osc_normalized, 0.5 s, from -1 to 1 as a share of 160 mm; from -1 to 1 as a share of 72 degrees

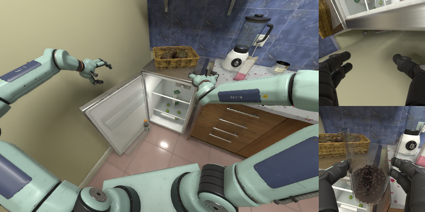R 607 -385 975, 89 -40 -21, -41 -91 0, 92, tips 0 -61 177, 15 53 178, -15 54 178. L 779 260 938, 66 -34 -67, -42 57 -71, 100, tips 0 62 177, 15 -60 179, -15 -61 178. Camera 49 -13 1333, 67 -11 -73, -16 -99 0

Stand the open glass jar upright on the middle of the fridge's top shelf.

[0.284, 0.591, -0.270, 0.000, 0.000, 0.000, -0.02, 0.000, 0.000, 0.000, 0.000, 0.000, 0.000, 0.000, 0.000, 0.000, 0.000, 0.000, 0.000, 0.000, 0.000, 0.000, -0.31, 0.000, 0.000, 0.000, 0.000, 0.000, 0.000, 0.000, 0.000, 0.000]
